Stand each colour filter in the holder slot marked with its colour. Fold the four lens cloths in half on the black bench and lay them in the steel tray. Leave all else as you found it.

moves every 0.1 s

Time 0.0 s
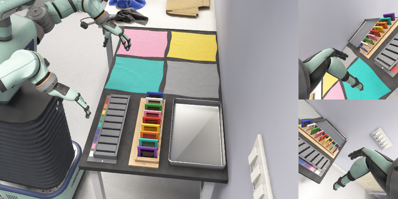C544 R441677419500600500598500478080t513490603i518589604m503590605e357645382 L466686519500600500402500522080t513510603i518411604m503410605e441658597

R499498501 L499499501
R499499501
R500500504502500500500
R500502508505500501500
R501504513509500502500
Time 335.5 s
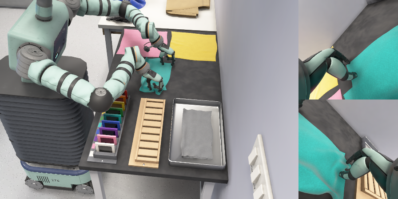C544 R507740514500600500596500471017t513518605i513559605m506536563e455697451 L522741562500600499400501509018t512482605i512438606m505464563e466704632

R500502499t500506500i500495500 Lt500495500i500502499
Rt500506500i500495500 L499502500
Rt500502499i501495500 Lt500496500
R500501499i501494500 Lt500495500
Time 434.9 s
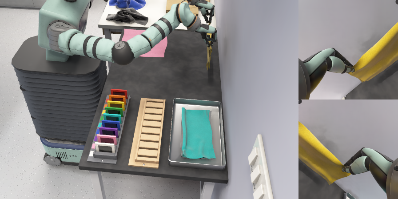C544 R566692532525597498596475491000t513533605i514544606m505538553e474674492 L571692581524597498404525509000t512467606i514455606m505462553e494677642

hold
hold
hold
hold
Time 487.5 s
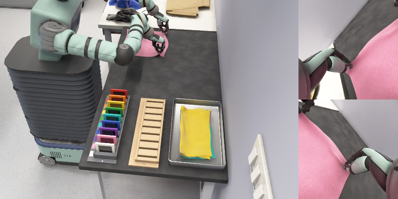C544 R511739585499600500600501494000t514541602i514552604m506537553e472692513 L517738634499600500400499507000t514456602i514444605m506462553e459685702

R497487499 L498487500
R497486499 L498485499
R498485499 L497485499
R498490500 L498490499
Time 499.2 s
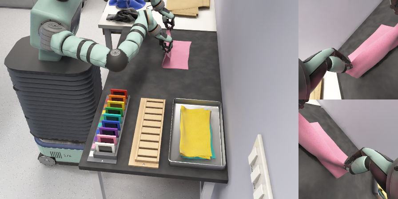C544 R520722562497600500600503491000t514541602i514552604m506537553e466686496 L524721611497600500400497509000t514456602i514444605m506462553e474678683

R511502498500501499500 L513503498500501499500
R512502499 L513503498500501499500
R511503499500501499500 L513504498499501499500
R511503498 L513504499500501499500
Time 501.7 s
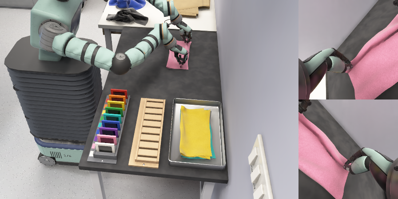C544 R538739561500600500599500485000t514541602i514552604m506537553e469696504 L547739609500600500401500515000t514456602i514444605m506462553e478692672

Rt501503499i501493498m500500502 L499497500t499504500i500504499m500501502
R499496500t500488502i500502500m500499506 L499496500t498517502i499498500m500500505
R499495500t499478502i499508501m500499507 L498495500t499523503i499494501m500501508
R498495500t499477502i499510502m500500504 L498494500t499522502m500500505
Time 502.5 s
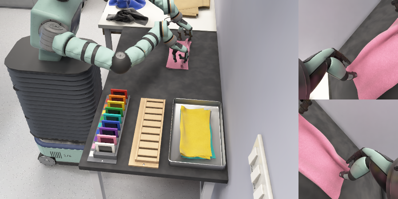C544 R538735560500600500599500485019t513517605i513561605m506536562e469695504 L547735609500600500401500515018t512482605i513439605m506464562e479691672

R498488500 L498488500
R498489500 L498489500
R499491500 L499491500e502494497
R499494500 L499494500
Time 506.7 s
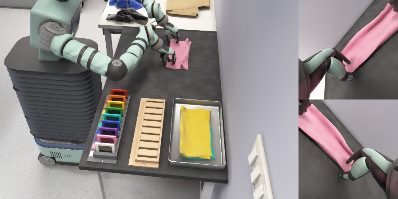C544 R524740562506600500599494487018t512518605i513560605m506536562e465700498 L532741611506600500401506514018t512482604i513440606m506464562e474693682

L499500500
Rt500505500i500495500 Lt500495500i500506500
Rt500505500i500495500 Li500506500
Rt500505500i500495500 Lt500495500i500506500
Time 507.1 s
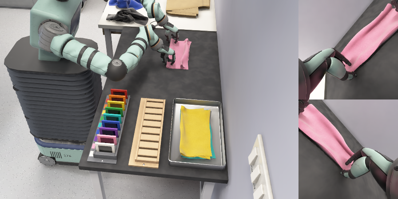C544 R524740562506600500599494487009t513523605i513554605m506536562e465700498 L531741611506600500401506514013t512481605i513447606m506464562e474693682

Rt500505500i500495500 Lt501494500i501506500
R500500499t500505500i500495500 Lt501493500i501506500
Rt500506500i501495500 Lt501492500i501506500
Rt500507500i501494500 Lt501491499i501506499
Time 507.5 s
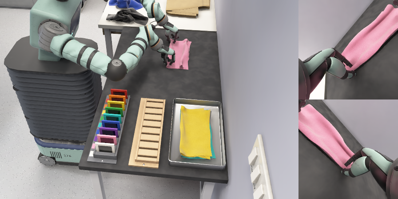C544 R524740562506600500599494487003t513527605i513548606m506536562e465700497 L531741611506600500401506514007t512479606i514454606m506464562e474693682

R500500500t500508499i501494500 Lt501491499i501507498
Rt500509499i501494499 Lt500491499i500506498
Rt500509499i501494498 L500500500t500492499i500503499
Rt500509499i501494498 Lt500492499
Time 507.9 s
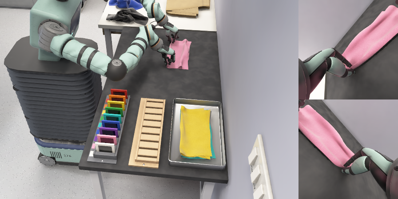C544 R524740562506600500599494487000t512529606i514544605m506536562e465700498 L531741610506600500401506514000t513472605i514459605m506464562e474693682

Rt500505499 Lt500492499
Rt500505498i500496499 Lt500493499i500499500
R499500499t500511497i500497499 L499501500t500496499
Rt501516496i501494498m500500498 Lt501492497i501505498m500500499
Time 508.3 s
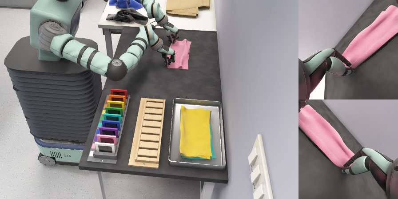C544 R524740562506600500599494487000t512530606i514543605m506536562e465700498 L531741610506600499401506514000t513469605i514456605m506464562e474693682

Rt502519494i502491496m500500497 Lt501489496i502510497m500500497
Ri502490496 Lt501488496i502511496
Rm500500497 L500500500m500500497
R500500500m500500497 Lm500500497
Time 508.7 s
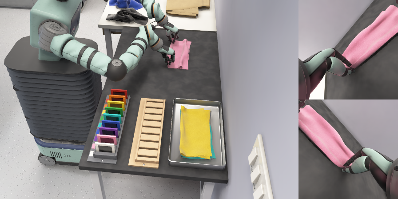C544 R524740562506600500599494487000t513532606i515544606m506537558e465699497 L531741610506600500401506513000t513469605i515458605m506464559e474693682

hold
Rt501517495m500500497 L499501501m500500497
hold
Rm500500498 Lm500500497
Rm500500498 L500500500
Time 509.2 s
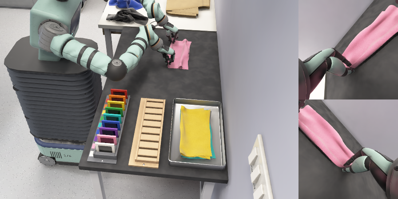C544 R524740562506600500599494487000t513532606i515544606m506537555e465699498 L531741610506600500401506513000t513469605i515457605m506464555e474693682

Rm500501498 Lm500499498
L500501500
Lm500499499
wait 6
R500499499 L499499500
R500497499 L500497500
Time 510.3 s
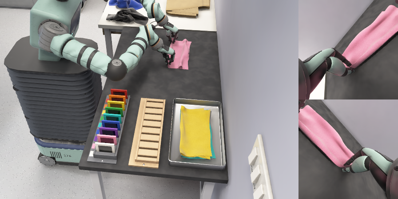C544 R524740562506600500599494487000t512533606i515545606m506538553e465699497 L531741610506600500401506513000t513469605i515457605m506463553e474693682

R501493500 L501493500
R502488500499501500500 L501488500
R503483499 L501482500499501500500
R503480499 L502479499
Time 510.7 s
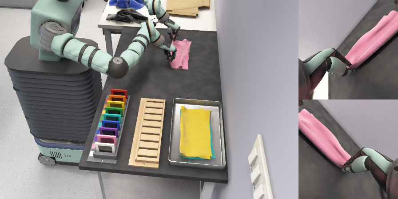C544 R526735562506600499599494486000t512533606i515545606m506538553e466697498 L533735610506600499401506514000t513469605i515457605m506463553e474691682

R505479498 L503479498500500500500
R507479498 L505479498
R507481498500499500500 L506480498500499500500
R507481498 L506480498500498500500
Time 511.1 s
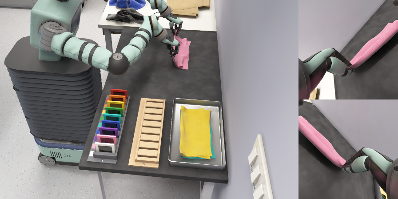C544 R529726561506600499599494487000t512533606i515545606m506538553e467692499 L535727610506600499401506513000t513469605i515457605m506463553e475686681

R508481498500499500500 L506480498
R508480497 L505480497500499500500
R506480496500499500500 L505480497500499500500
R506480496 L504480496500499500500
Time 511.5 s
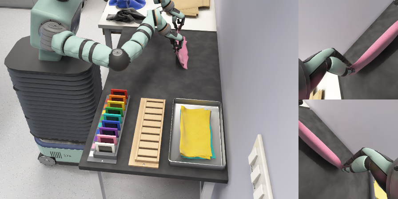C544 R533718560505600499599495489000t512533606i515545606m506538553e468688499 L538718608505600499401505511000t513469605i515457605m506463553e477682678

R505480495500499500500 L503479495500499500500
R504480495 L503479495
R503480494500499500500 L502479494500499500500
R502480493 L500480493500498500500
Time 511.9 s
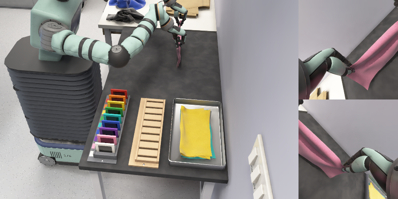C544 R535710557505600499599495490000t512533606i515545606m506538553e468683499 L540710606505600499401505510000t513469605i515457605m506463553e478678675

R502480492500499499500 L500481492
R501481491500498499500 L500480491500499499500
R500482489 L499481490
R499483488 L497483488500499500500
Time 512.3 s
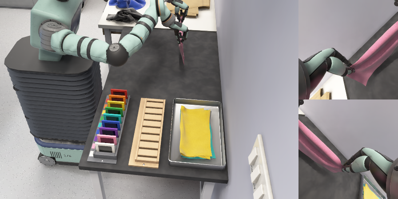C544 R536702553506600499600494492000t512533606i515545606m506538553e467680497 L540702602505600499400505508000t513469605i515457605m506463553e480673670

R498485486 L497485486
R496487484 L496488484
R495489482 L495490482
R495491482 L494490482
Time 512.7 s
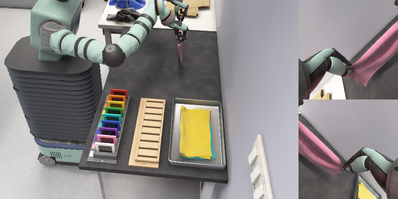C544 R535697546506600499599494492000t512533606i515545606m506538553e465677492 L539697594505600499400505507000t513469605i515457605m506463553e481670664

R494492482500500501500 L494491482
R494492483 L495492482
R495493486 L495493485
R496494489 L496494489
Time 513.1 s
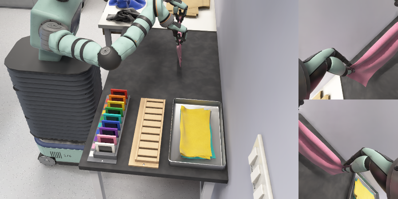C544 R533695539505600499600495492000t512533606i515545606m506538553e461676487 L537695587505600500400505508000t513469605i515457605m506463553e482667658

R497495492 L497496493
R497497496 L497497497
R498498499 L498498499
L499498500500501500500
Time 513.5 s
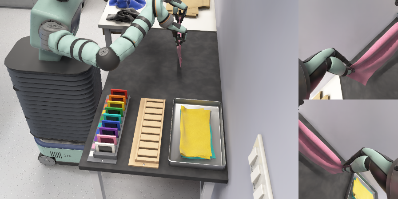C544 R532694537505600499600495492000t512533606i515545606m506538553e460676485 L537694585505600500400505508000t513469605i515457605m506463553e482667655

hold
hold
hold
hold
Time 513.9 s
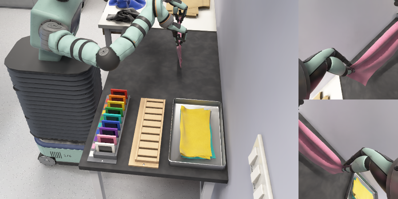C544 R533694537505600499600495492000t512533606i515545606m506538553e460676485 L537694585505600500400505508000t513469605i515457605m506463553e482667655

R499498502
L498499502
hold
hold
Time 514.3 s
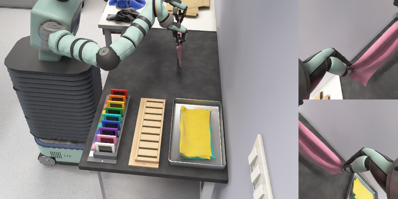C544 R533694537505600499600495492000t512533606i515545606m506538553e460676486 L537694586505600500400505508000t513469605i515457605m506463553e482667656

R498498501
hold
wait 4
B501495500
B501486500
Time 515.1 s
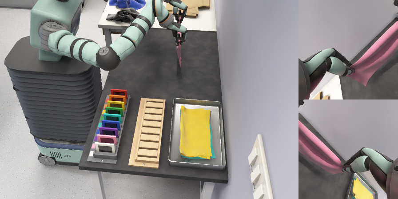C544 R532694537505600499600495492000t512533606i515545606m506538553e460676485 L537694585505600499400505508000t513469605i515457605m506463553e482667655

B502477500
B503468500
B504460500
B504453500
